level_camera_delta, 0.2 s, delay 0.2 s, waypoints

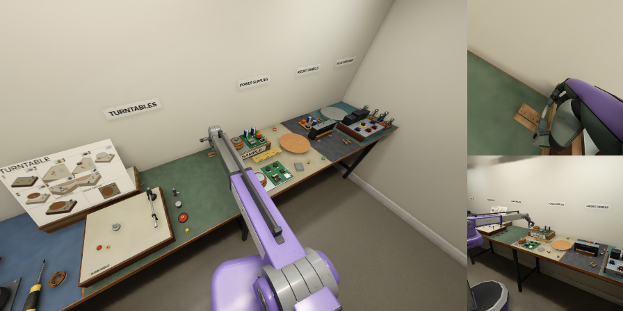R -153 771 823, 3 99 -10, -33 11 94, 10, tips 17 26 105, 18 68 105, 7 33 75, -8 29 69, -17 31 61. Base. Camera 836, 0 72 70, 100 0 0

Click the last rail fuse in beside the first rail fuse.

R524446464507559500490t501503498i500497499m500500500r500500500l501500501 B500500500
